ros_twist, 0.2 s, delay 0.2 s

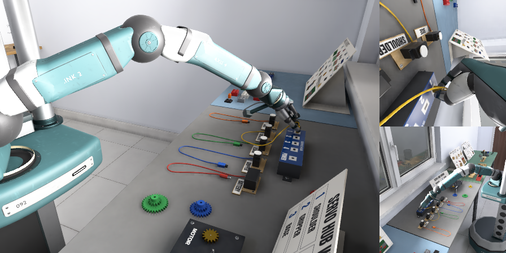R 527 667 64, 64 10 -77, -9 99 5, 0, tips 14 37 124, 16 60 126, 6 45 62. Base. Camera 636 -204 452, -46 77 -44, 85 52 1

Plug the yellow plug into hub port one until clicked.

twist: {linear: {x: 0.000, y: -0.001, z: -0.017}, angular: {x: 0.00, y: 0.00, z: 0.00}}
gripper: {position: 0.000}
thumb: {thumb_x: 0.000, thumb_y: 0.000, thumb_z: 0.000}
index: {index_x: 0.000, index_y: 0.000, index_z: 0.000}
middle: {middle_x: 0.000, middle_y: 0.000, middle_z: 0.000}
cmd_vel: {linear: {x: 0.000, y: 0.000}, angular: {z: 0.00}}
